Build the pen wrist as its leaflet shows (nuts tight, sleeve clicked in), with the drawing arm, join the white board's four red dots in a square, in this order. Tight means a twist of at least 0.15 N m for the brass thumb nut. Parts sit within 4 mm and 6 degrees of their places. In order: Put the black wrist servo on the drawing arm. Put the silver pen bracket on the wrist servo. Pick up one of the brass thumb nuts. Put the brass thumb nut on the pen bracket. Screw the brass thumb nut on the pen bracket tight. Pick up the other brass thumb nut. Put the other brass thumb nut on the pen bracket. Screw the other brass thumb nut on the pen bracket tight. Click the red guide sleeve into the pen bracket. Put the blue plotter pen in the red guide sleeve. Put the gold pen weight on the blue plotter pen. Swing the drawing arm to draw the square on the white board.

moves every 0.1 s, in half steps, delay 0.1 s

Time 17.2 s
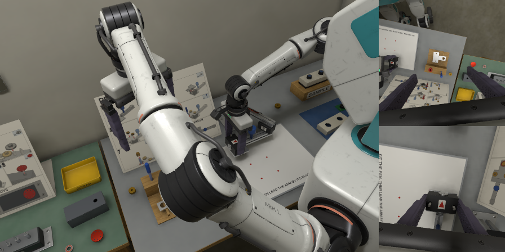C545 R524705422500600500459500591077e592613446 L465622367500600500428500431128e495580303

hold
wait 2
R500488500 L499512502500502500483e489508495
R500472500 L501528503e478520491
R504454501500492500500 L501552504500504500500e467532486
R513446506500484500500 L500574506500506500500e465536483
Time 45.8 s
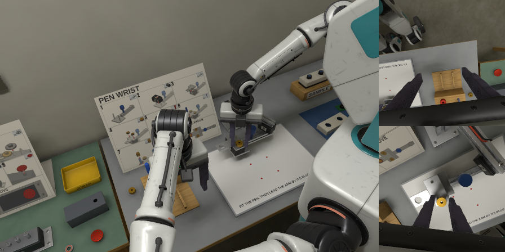C545 R528697416500600500598499483036e592597436 L482669351500600500409500460102e477612278

R500500500500390500500
R500500500500390500500
R500500500499392502500
R500500500499392502500
R500500500500390500500e502522513
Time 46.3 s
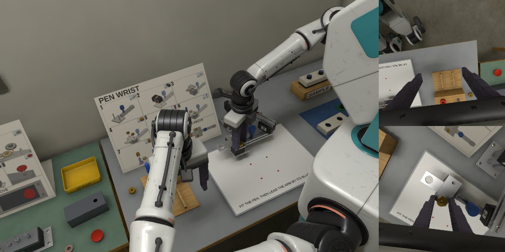C545 R528697416500600500556500583036e593604442 L482669351500600500409500460102e477612277

R500500500500390500500
R498500499500390500500
R500502500500390500500
R500500500500392500500e500518508
R500500500500392500500
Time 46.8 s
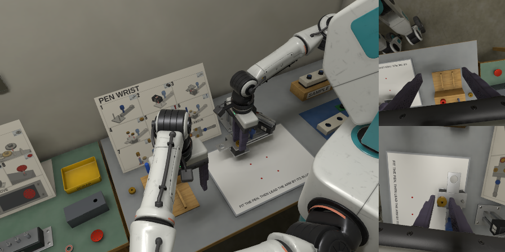C545 R528697416500600500466500594036e594611446 L482669351500600500409500460102e477612277

R500500500500390500500
R500500500500390500500
R500500500500390500500e498516506
R500500500500390500500
R500502500500392500500
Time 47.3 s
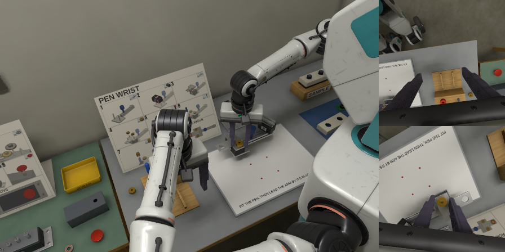C545 R528696416500600500402500518036e594616448 L482669351500600500409500460102e477612278

R500502500500392500500
R500500500500390500500e497510501
R500500500500390500500
R500500500502390501500
R500500500502390501500
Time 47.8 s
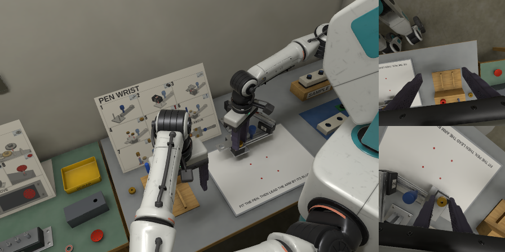C545 R528697416500600499434499424036e594620450 L482669351500600500409500460102e477612277

R500500500501392498500
R500500500501400498500e499510502
R500500500500436500500
hold
hold
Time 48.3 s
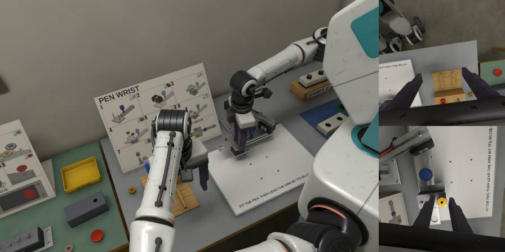C545 R528697416500600500519500402036e594623451 L482669351500600500409500460102e477612277

R500500500500500500464
hold
hold
hold
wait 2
R500500500500546500500
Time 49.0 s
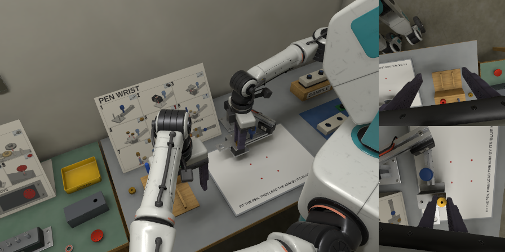C545 R528697416500600500519500402024e594624451 L482669351500600500409500460102e477612277

R500500500500592500500e499484496
R500500500500608500500
R500500500500610500500
R500500500500610500500
R500500500500610500500
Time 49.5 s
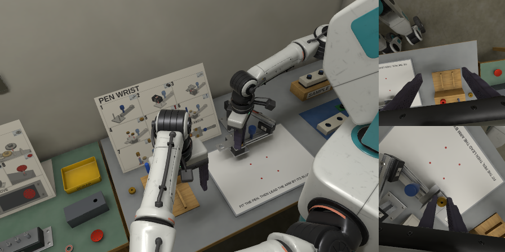C545 R528697416500600500446500416024e594621450 L482669351500600500409500460102e477612277

R500500500500610500500e498480493
R500500500500610500500
R500500500500610500500
R500500500500610500500
R500500500500608500500
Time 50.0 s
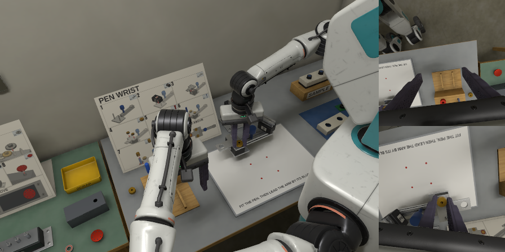C545 R527697416500600500400500504024e594616449 L482669351500600500409500460102e477612278

R500500500500608500500e499478491
R500500500500610500500
R500500500500610500500
R502500501500610500500
R502500501500610500500e500476487
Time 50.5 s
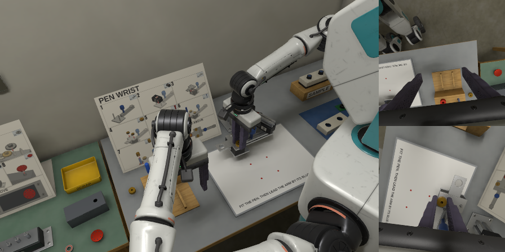C545 R527697416500600500444500583024e594612446 L482669351500600500409500460102e477612278

R502500501500610500500
R500500500500610500500
R500500500500610500500
R501500498500608500500e497472482
R501500498500608500500
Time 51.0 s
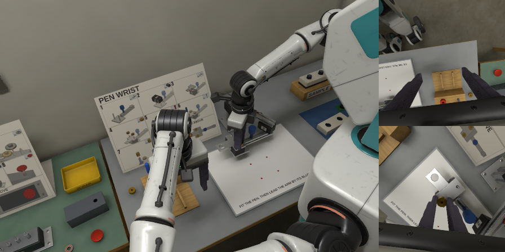C545 R527697416500600500553500585024e593606443 L482669351500600500409500460102e477612278

R501500498500610500500
R500500500500610500500
R500500500500610500500
R500500500500610500500e494470473
R500500500500606500512
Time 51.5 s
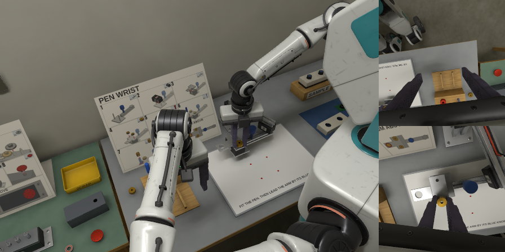C545 R528697416500600500600500497024e592598438 L482669351500600500409500460102e477612278

R500500500500584500500
R500500500500556500500
R500500500500510500500
R500500500500464500500
R500500500500426500500
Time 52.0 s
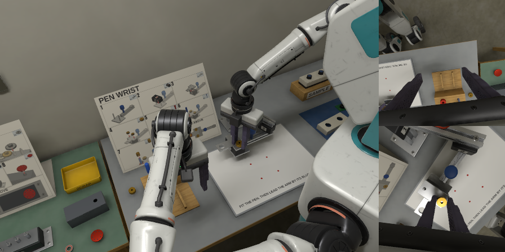C545 R528697416500600500578500438027e592593433 L482669351500600500409500460102e477612278

R498500499500402500500
R499500502500392500500
R499500502500390500500
R500500500500390500500
R500500500500390500500e504520516
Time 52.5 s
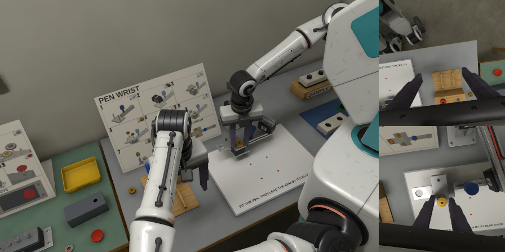C545 R528697416501600500597500524036e593601440 L482669351500600500409500460102e477612277

R500500500499392502500
R501502498500392500500
R500502500500390500500
R500500500500390500500
R500500500500390500500
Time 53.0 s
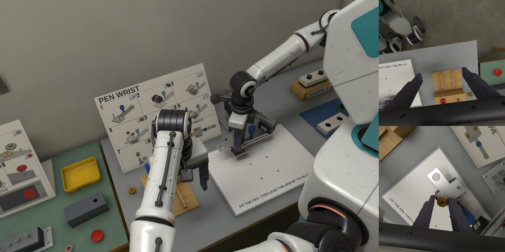C545 R528697416500600500528500596036e593607444 L482669351500600500409500460102e477612277

R500500500500390500500e501518509
R500500500500392500500
R500500500500392500500
R500500500498390499500
R500500500500390500500e500516506
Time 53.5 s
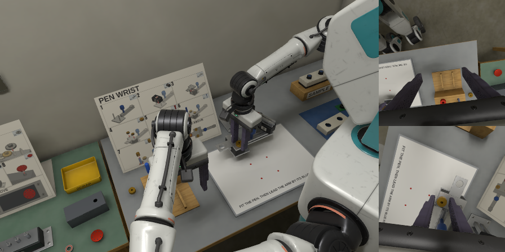C545 R528697416500600500431500573036e594613447 L482669351500600500409500460102e477612277

R500500500500390500500
R500500500500390500500
R500502500500392500500
R500500500500392500500e497508501
R500500500501390498500
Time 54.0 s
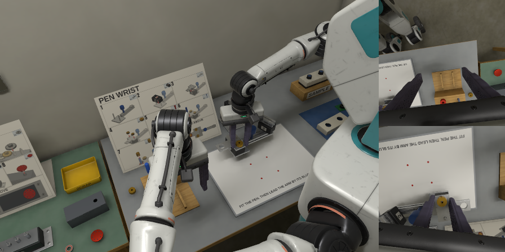C545 R527697416499600500403499477036e594619449 L482669351500600500409500460102e477612277

R500500500500390500500
R500500500500390500500
R500500500500390500500
R499500497500392500500
R500502500500400500500e501508503
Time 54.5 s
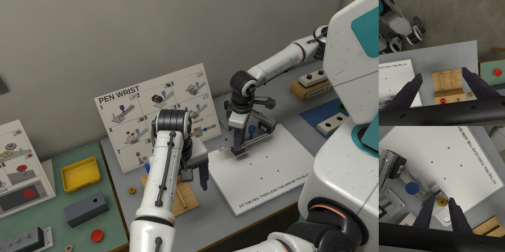C545 R528697416500600500461500408036e594622450 L482669351500600500409500460102e477612277

R499500502500436500500
hold
hold
R500500500500500500464
hold
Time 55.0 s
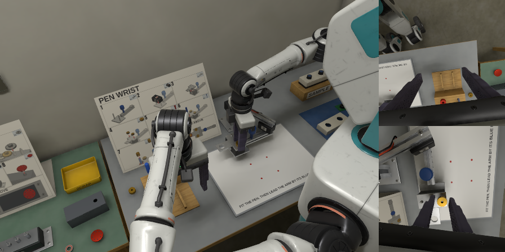C545 R527697416500600500519500402036e594624451 L482669351500600500409500460102e477612277

hold
hold
hold
hold
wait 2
R502500501500546500500
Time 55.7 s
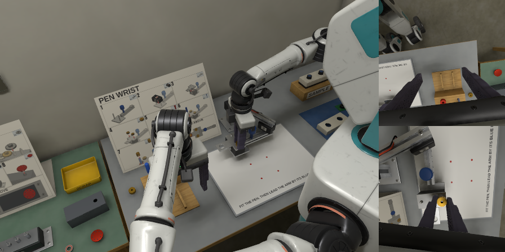C545 R527697416500600500519500402023e594624451 L482669351500600500409500460102e477612277

R502500501500594500500
R503500499500608500500
R503500499500608500500e499484496
R500500500500610500500
R500500500500610500500
